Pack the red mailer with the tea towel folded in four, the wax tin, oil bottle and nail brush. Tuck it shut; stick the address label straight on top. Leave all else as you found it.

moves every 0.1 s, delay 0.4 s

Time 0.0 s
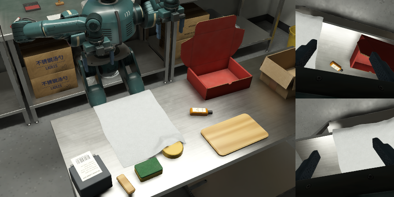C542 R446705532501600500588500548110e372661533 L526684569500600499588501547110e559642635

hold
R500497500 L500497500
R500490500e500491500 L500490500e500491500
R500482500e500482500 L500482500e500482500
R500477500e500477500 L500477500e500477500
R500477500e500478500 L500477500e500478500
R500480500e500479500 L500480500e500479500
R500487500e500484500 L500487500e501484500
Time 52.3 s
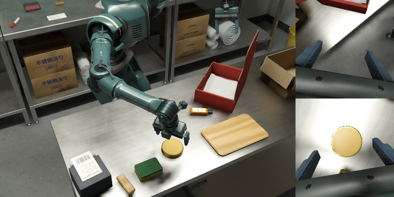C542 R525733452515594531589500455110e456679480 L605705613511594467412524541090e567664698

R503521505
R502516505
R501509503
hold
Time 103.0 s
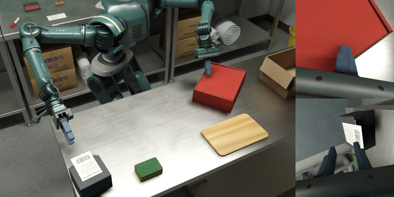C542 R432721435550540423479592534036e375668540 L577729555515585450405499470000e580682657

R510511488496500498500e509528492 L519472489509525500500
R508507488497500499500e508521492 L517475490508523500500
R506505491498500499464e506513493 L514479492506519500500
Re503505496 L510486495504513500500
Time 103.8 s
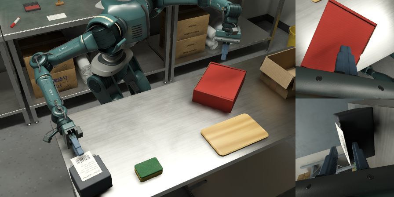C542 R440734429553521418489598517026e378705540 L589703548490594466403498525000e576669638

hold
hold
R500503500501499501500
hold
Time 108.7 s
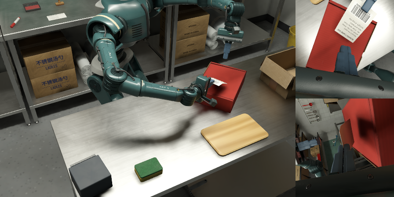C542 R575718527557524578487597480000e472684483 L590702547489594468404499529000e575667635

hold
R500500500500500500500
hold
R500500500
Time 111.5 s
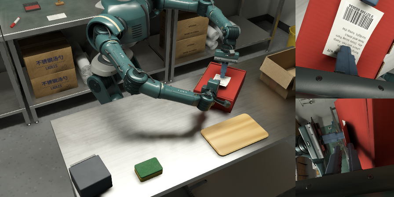C542 R582728534543522587490597480014e487692490 L593734553490594467404500528000e578684643

R498508497
R500506499
R500504500
hold
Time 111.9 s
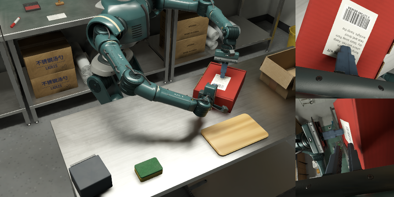C542 R578728526543522587490597480014e484692488 L593734553491594467404500528000e578684643

hold
hold
L500502500
L499502498
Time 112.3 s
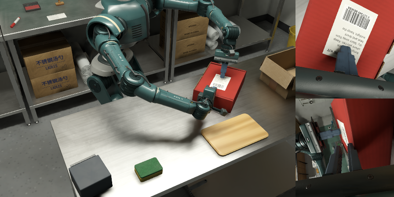C542 R578730525543522588490598480014e484694489 L593734553491594467404500528000e578684643

L497502493
L494502488
L492502484
L491502482
L490502481
L490502481
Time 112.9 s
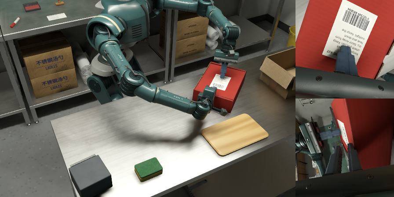C542 R578730525543522587490598480014e484694489 L593734552491594468404500528000e578683642

L490502482
L491502482
L492502482
L492502482
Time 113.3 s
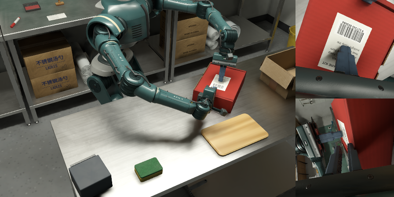C542 R578730525543522587490598480014e484694489 L589734545491594468404500528000e576683636

L491502482
L491503483
L493503486
L495502489
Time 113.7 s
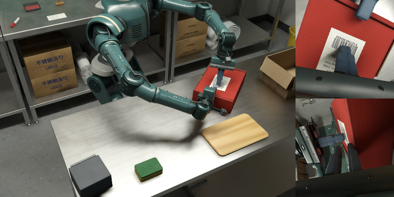C542 R578730525543522587490598480014e484694489 L586734538490594468404500528000e574683629

hold
hold
hold
R500499500 L501496501
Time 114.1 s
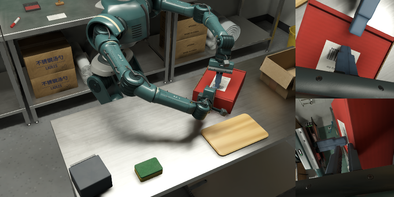C542 R578730525543522587490598480014e484694489 L583734532490594468404500528000e571683623

R499496498500500500540e500493498 L502488503499501500540
R497489495499500500540e496489496 L505473507499500500540
R494482491498501500540 L506462513500500500540
R489477487496502500533 L507460524500500500540
R485477486493503500500 L509464535500500500540
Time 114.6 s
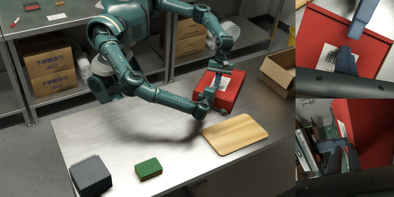C542 R578730525543522587490597480014e484694489 L582733531490594468404500528000e570683622

R483477486491504499500 L510468542500499500532
R482478487490505499500 L509471544499498501500
R480480488488505500500 L507476546498496501500
R479483490486505500500 L507480548496493501500
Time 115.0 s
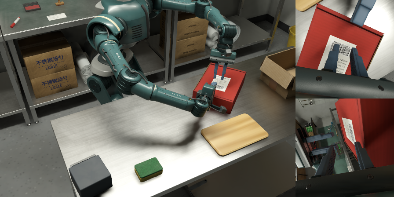C542 R575724522545525586490597477045e480688486 L584720537490594467404500528028e573677628

R479486491485505500500 L506485550495490501500
R479489491484505500500 L506488550494489501500
R479490492485505500500 L505491547494490501500
R481491493486505500500 L505492543495491501500
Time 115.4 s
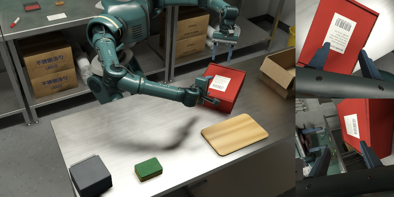C542 R567715516551536578489593464060e467679481 L587707555491593465403500525060e578672646

R486493494490503500500 L503494531496493501500
R491495496494502501500e489492501 L502496519498495501500
R496498498497501501500e496494501 L501499509
Re499496501
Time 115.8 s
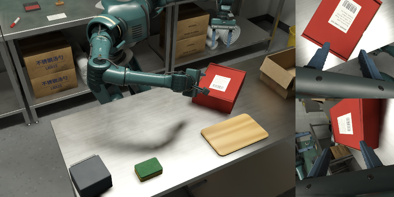C542 R558709512556552564486582445060e453671480 L590702576496590456401501510060e578673671

L500500500
hold
hold
hold
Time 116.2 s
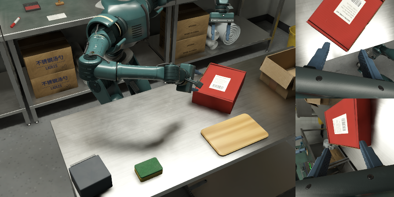C542 R554707511559559556483576437060e447668480 L591700586499588452400500503060e576674682

hold
hold
hold
hold
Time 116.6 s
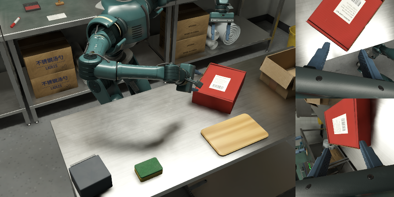C542 R554707511559559556483576437060e447668480 L591700586499588453400500503060e576674682

hold
hold
hold
hold
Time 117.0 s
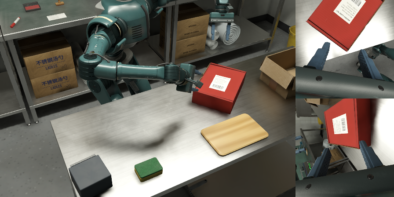C542 R554707511559559556483576437060e447668480 L591700586499588453400500503060e576674682

hold
hold
hold
hold
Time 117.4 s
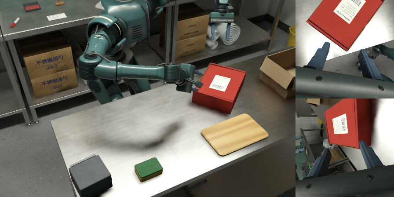C542 R554707511559559556483576437060e447668480 L591700586499588453400500503060e576674682

done
